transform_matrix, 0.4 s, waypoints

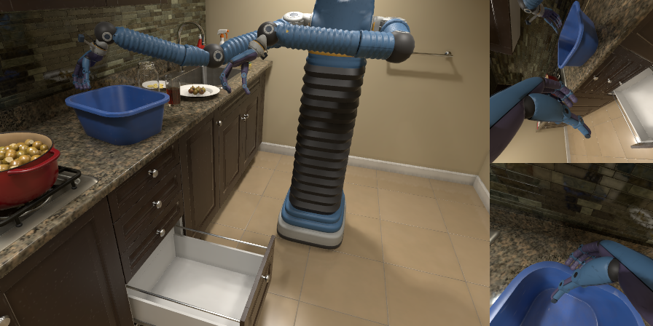R 850 -965 967, 46 7 -88, -25 -95 -20, 59, tips 15 3 143, 23 77 142, 6 78 142, -11 78 137. L 769 -313 1000, 42 10 -90, -33 94 -5, 56, tips 15 -6 144, 24 -77 142, 6 -77 143, -10 -78 137. Camera 1909 69 1335, -84 -26 -47, -31 95 3
right matrix: 0.849 -0.253 0.465 0.850 -0.319 -0.946 0.066 -0.965 0.422 -0.204 -0.883 0.967; gripper: 0.059; thumb: 0.015 0.003 0.143; index: 0.023 0.077 0.142; middle: 0.006 0.078 0.142; ring: -0.011 0.078 0.137
left matrix: -0.848 -0.328 0.417 0.769 -0.315 0.944 0.102 -0.313 -0.427 -0.045 -0.903 1.000; gripper: 0.056; thumb: 0.015 -0.006 0.144; index: 0.024 -0.077 0.142; middle: 0.006 -0.077 0.143; ring: -0.010 -0.078 0.137

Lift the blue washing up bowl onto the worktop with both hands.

right matrix: 0.851 -0.254 0.459 0.862 -0.320 -0.945 0.071 -0.864 0.415 -0.207 -0.886 0.981; gripper: 0.056; thumb: 0.015 0.006 0.143; middle: 0.006 0.077 0.142
left matrix: -0.848 -0.326 0.417 0.769 -0.313 0.944 0.101 -0.313 -0.427 -0.045 -0.903 1.000
